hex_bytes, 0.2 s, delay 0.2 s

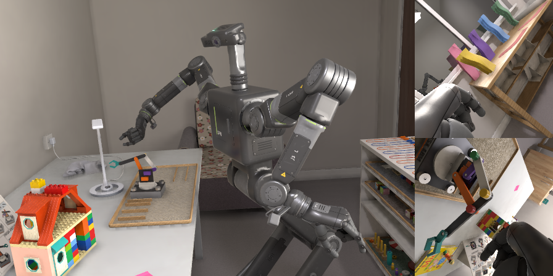R -417 440 1807, -88 35 -33, 46 44 -77, 17, tips 15 24 124, 15 70 125, 6 44 75, -10 40 66, -21 39 60. L 305 526 884, 44 89 -9, -76 42 49, 35, tips 15 -12 124, 15 -81 125, 7 -44 74, -10 -41 66, -22 -39 60. Base. Camera 696, -2 24 97, 100 7 0

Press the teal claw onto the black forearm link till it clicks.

83583F81081391A966D0F800800800800800800800800800800800800800800800800800800800800800A1A800800800800800800800800800800800800800800800800800800
